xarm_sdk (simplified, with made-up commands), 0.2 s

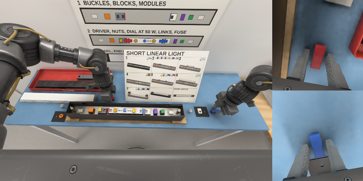R 387 -450 873, 0 0 -100, -100 1 0, 31. L 470 155 872, 0 0 -100, 100 -2 0, 31. Base. Head 0 57. Camera 120 0 1502, 54 0 -84, 0 -100 0
right.set_servo_cartesian([386.7, -449.9, 872.7, -179.8, 0.0, -90.8])
right.set_gripper_position(237)
left.set_servo_cartesian([469.7, 154.9, 872.4, -179.8, -0.1, 88.6])
left.set_gripper_position(240)
base.move(0.0, 0.0, 0.0)
head.move(0.0, 57.3)

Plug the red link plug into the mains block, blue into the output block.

right.set_servo_cartesian([386.8, -449.0, 872.5, -179.8, 0.0, -90.7])
left.set_servo_cartesian([469.6, 155.0, 872.7, -179.8, -0.1, 88.6])
base.move(0.2, 0.0, 0.0)
